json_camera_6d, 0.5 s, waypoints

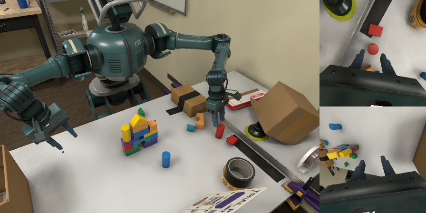R -295 104 682, 25 61 76, -71 64 -29, 46. L 263 65 964, 19 86 48, -66 47 -58, 46. Base. Camera 744, 0 -78 -63
{"right": {"position": [-0.295, 0.104, 0.682], "rotation": [0.660, 0.466, -0.589, -0.710, 0.644, -0.286], "gripper": 0.046}, "left": {"position": [0.263, 0.065, 0.964], "rotation": [0.728, 0.202, -0.655, -0.658, 0.474, -0.585], "gripper": 0.046}, "base": [0.000, 0.000, 0.000]}

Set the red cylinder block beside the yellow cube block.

{"right": {"position": [-0.295, 0.104, 0.681], "rotation": [0.660, 0.466, -0.589, -0.710, 0.644, -0.287], "gripper": 0.046}, "left": {"position": [0.278, 0.121, 0.993], "rotation": [0.734, 0.196, -0.651, -0.651, 0.477, -0.590], "gripper": 0.050}, "base": [0.000, 0.000, 0.000]}
